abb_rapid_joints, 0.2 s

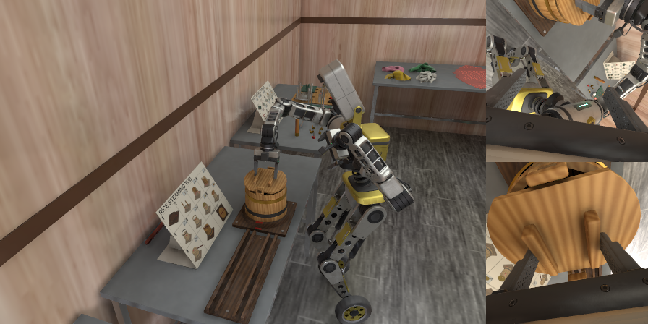R joints 109 3 -98 75 -71 72 6, 467 103 221, 11 26 -96, -91 41 1, 84. L joints 105 92 -51 115 -33 99 -116, 248 283 414, 17 -68 -71, 17 -69 70, 110. Torso joints 390. Base. Camera 666 1528 1117, -6 -87 -50, -100 9 -4
T_ROB_R: MoveAbsJ [108.8,2.7,-98.1,75.5,-71.3,72.0,5.8], vmax, fine, tool0;
T_ROB_R: g_MoveTo 83.6;
T_ROB_L: MoveAbsJ [104.9,92.2,-51.0,115.1,-33.1,99.4,-116.5], vmax, fine, tool0;
T_ROB_L: g_MoveTo 110.0;
Set_torso [389.6];
Set_base [0.0,0.0,0.0];

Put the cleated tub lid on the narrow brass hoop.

T_ROB_R: MoveAbsJ [107.8,5.9,-98.2,80.1,-73.3,67.6,7.4], vmax, fine, tool0;
T_ROB_R: g_MoveTo 73.5;
Set_base [0.1,0.0,0.0];
